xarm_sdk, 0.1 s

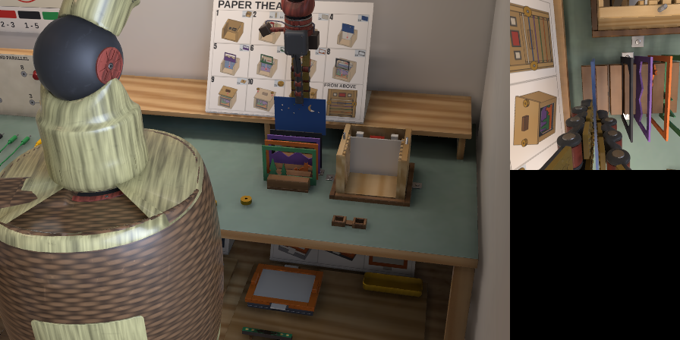R 617 -359 974, 0 0 -100, -97 26 -1, 2. Base. Camera -913 -274 1708, 85 2 -52, -1 -100 -5
arm.set_servo_cartesian([617.4, -359.3, 974.5, -179.7, -0.1, -104.9])
arm.set_gripper_position(11)
base.move(0.0, 0.0, 0.0)

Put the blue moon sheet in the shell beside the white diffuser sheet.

arm.set_servo_cartesian([607.8, -371.1, 1030.2, -180.1, 0.0, -104.9])
arm.set_gripper_position(0)
base.move(0.0, -0.2, 0.0)
